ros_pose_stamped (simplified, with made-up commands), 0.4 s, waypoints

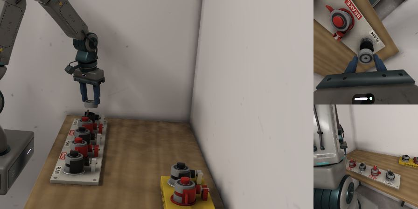R 351 321 107, 11 16 -98, -83 55 0, 49. Camera 534 -1403 543, 4 97 -24, 100 -2 8
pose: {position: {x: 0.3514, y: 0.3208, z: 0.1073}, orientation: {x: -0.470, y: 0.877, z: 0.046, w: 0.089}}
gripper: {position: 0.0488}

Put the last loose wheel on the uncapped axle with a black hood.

pose: {position: {x: 0.3404, y: 0.3169, z: 0.0951}, orientation: {x: -0.470, y: 0.877, z: 0.046, w: 0.089}}
gripper: {position: 0.0429}
